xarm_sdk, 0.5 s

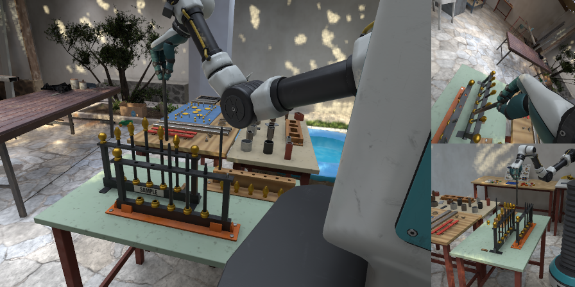R 625 -302 488, 3 -1 -100, 99 13 3, 3, tips 14 36 124, 21 54 126, 4 55 125, -13 48 121, -28 50 109. Base. Camera 57 250 585, 51 -77 -38, -82 -57 4
arm.set_servo_cartesian([625.0, -302.5, 488.1, 178.1, 0.7, 97.2])
arm.set_gripper_position(26)
arm.move_thumb(14.5, 36.4, 124.3)
arm.move_index(21.2, 54.1, 126.3)
arm.move_middle(4.2, 54.5, 125.4)
arm.move_ring(-12.7, 47.6, 121.3)
arm.move_little(-27.8, 49.5, 108.9)
base.move(0.0, 0.0, 0.0)

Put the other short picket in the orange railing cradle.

arm.set_servo_cartesian([671.6, -230.2, 448.0, 177.3, 0.9, 95.6])
arm.set_gripper_position(0)
arm.move_thumb(17.0, 48.3, 120.3)
arm.move_index(20.1, 44.2, 122.7)
arm.move_middle(4.5, 51.4, 124.1)
arm.move_ring(-12.7, 47.5, 121.3)
arm.move_little(-27.7, 49.5, 108.9)
base.move(0.2, 0.0, 0.0)
